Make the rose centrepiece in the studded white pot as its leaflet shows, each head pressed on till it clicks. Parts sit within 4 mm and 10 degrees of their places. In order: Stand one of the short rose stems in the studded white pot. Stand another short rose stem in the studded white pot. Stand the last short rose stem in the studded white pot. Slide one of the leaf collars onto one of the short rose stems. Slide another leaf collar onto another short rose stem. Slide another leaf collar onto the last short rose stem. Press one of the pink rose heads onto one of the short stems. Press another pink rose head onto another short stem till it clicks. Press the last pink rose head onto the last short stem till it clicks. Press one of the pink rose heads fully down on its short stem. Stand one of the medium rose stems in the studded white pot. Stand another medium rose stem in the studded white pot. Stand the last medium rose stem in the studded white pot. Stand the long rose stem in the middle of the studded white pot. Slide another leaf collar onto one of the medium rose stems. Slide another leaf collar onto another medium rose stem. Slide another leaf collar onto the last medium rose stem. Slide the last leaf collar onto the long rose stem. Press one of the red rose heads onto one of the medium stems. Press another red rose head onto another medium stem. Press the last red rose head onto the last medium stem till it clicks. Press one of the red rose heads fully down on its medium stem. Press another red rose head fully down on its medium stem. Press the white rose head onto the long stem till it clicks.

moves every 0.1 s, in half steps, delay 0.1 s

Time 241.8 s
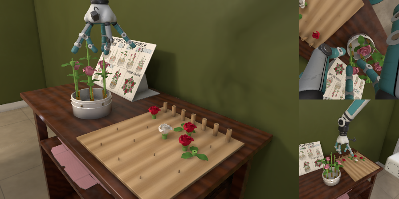C522 R462538444500600503435498576039t500473646i613463629m516522646r484522646l392465633e432405375

R608558473499452497500
R609558474499452497500
R609558474499454497500
R609558474499454497500l496499496
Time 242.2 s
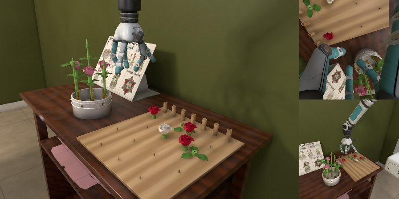C522 R489553438499600502410499543039t500473646i613463629m516522646r484522646l392465634e450419379

R609558476499452497500
R607562475499452497500
R604566476501454498500
R601570477501456498500
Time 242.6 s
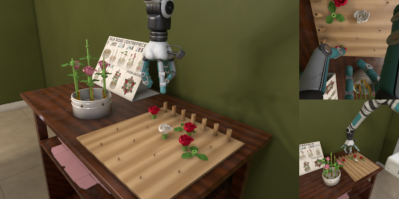C522 R513567433499600500400499508038t500473646i613463629m516522646r484522646l392465633e464436379

R599574478499458497500
R584580480499464497500
R567582485501470498500
R543572489501480498500
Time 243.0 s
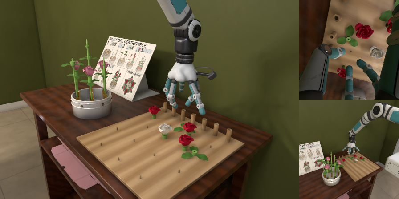C522 R532582429499600499402499481038t500473646i613463629m516522646r484522646l392465633e473454378

R520554494501490498500
R505530498
R500510500
hold
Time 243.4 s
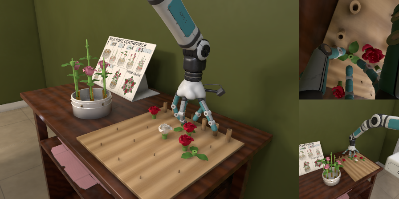C522 R538594428499600500404499471038t500473646i613463629m516522646r484522646l392465634e476469377

hold
R499498497
hold
R499502497t500502500m499499500r500499500l495499496
R496516498t500504500m498496500r502497500
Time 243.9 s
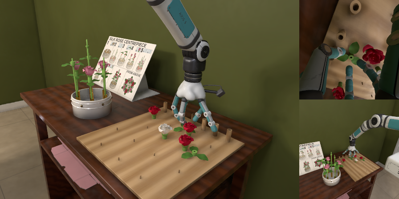C522 R538595428500600500404500471038t500473646i613463629m516522646r484522646l392465633e476469377

R496530498t500504500
R496528498t500504500m497496500r502497500l497499497
R499518497501502498500t500504500m497496500r502497500
R499508497t500504500m497496500r502497500
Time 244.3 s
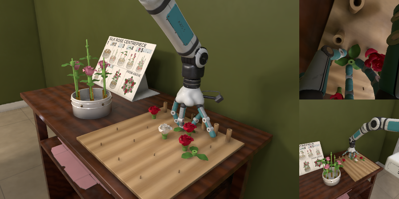C522 R538601428500600500404500472028t500479646i613463629m513517647r486519646l389464631e476475377

Rt500504500m497496500r502497500
Rt500504500m499500500r500501500
Rt500504500m500501500r500501500
Rt500505500
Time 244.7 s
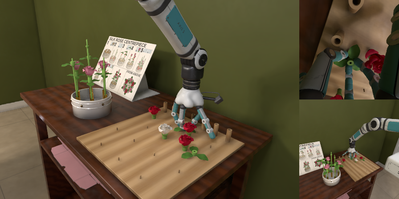C522 R538601428500600500404500472023t500484646i613463629m512515647r486518646l389464631e476475377

Rt500505500
Rt500505500
Rt500505500
Rt500505500
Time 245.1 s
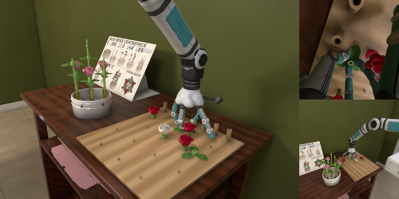C522 R538601428500600500404500472020t500490647i613463629m513516647r486518646l389464631e476475377

Rt500505500
Rm499500500
Rt500503497i499500501m497497498r503498498l499499499
Rt500505495i495502505m495494496r504495497l502500501
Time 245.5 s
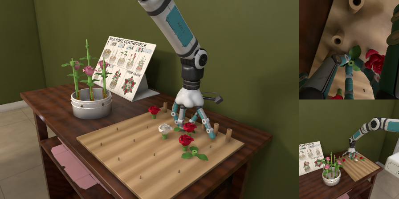C522 R538601428500600500404500472017t500494647i613463629m513516647r486518646l389464631e476475377

Rt500506495i494502505m494493496r505494497l505502504
Ri494502505l506502505
Ri494502505r504496498l506502505
Ri494502505m495495497r504497498l506502505
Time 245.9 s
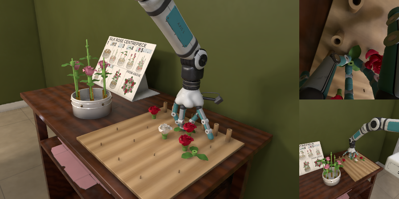C522 R538601428500600500404500472014t500495645i606465635m512515646r487516645l394466635e476475377

R499490497i494502504l506502504
R499482497i494502504l506502504
R500478500i495502503l505502503
R498476499i494502504l506502503
